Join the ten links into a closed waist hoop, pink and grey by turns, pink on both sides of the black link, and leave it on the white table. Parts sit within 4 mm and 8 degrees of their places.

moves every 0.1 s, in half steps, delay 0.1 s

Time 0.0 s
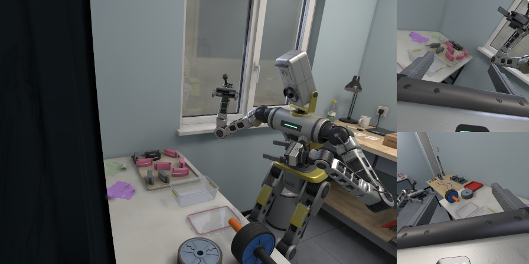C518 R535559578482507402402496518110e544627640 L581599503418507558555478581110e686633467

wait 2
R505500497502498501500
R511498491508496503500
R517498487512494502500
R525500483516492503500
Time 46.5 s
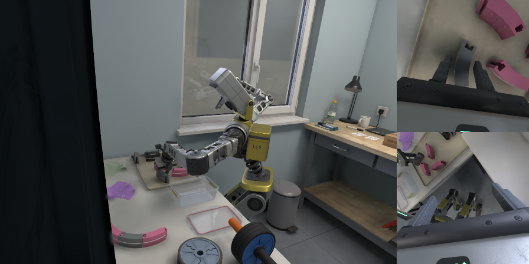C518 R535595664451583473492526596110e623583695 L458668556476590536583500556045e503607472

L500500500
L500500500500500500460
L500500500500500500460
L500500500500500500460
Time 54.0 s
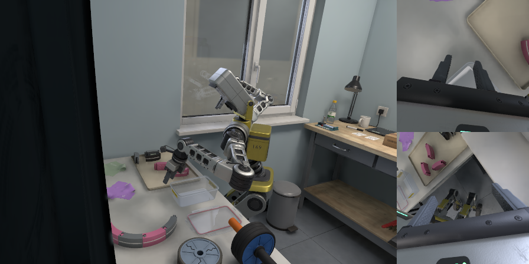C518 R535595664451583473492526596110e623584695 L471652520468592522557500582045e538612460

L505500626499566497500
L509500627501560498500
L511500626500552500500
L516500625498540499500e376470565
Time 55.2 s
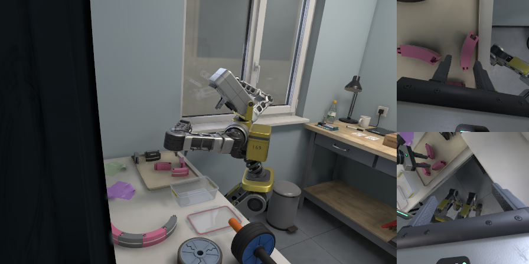C518 R535595665451583473492526596110e623584695 L481654597493594533598500521045e476596508

L501504515
hold
L500500500
hold
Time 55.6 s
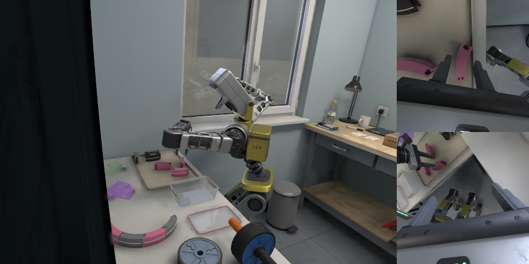C518 R535595664451583473492526596110e623584695 L481655600494594533598500518045e475597510

L500510500
L501524498
L501540498
L500550500
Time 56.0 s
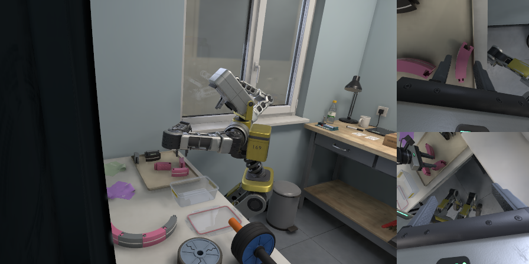C518 R535595664451583473492526596110e623584695 L481660600494594533598500518045e474599511

L500550500
L500542500
L501528498
L500512500
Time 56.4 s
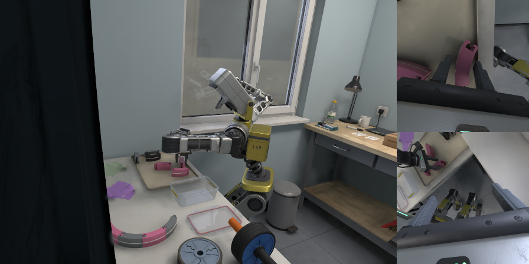C518 R535595664451583473492526596110e623584695 L481669600494594533598500518045e474604511

hold
hold
L500500500500502500460
L500500500500502500460
L500500500500500500463
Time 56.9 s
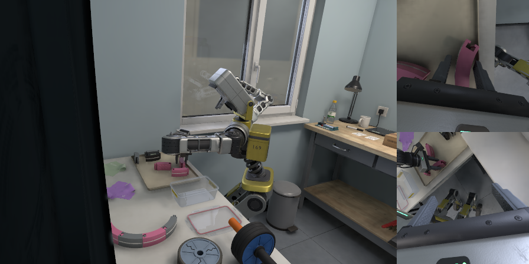C518 R535595664451583473492526596110e623584695 L481669600494594533598500517026e474604511

hold
hold
hold
L500480500e501484496
L499458497500498500500e504470495
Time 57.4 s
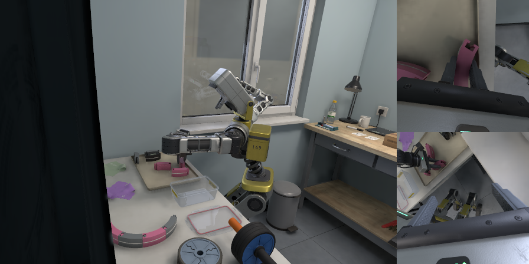C518 R535595664451583473492526596110e623584695 L481669600494594533598500518026e474603511

L487430487500492500500
L471416472500482500500
L446436447501464498500
L424468425501450496500
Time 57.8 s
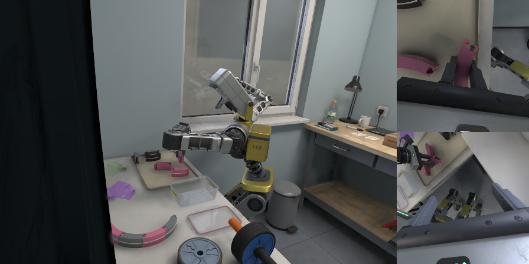C518 R535595665451583473492526596110e623584695 L477654596491594533596500527026e478596504

L413490413501442496500
L410498409499440497500e534504442
L414500409497438497500e533496452
L421500407497434497500
